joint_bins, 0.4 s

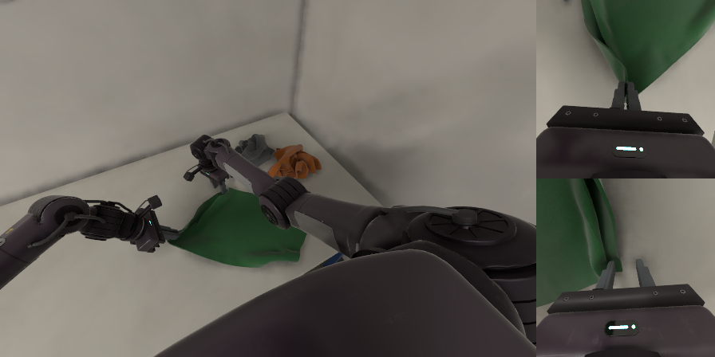R joints 49 -8 -10 32 -18 -86 -84, 630 -85 817, -8 -3 -100, 90 43 -8, 37. L joints 60 46 -76 96 -64 -5 47, 480 105 881, 4 -42 -91, -100 -10 0, 4. Torso joints 782. Base. Head -28 52. Camera 123 -34 1486, 54 -29 -79, -47 -88 0

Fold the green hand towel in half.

124 129 129 135 126 125 129 86 127 129 128 130 128 127 129 0 128 129 129 128 128 128
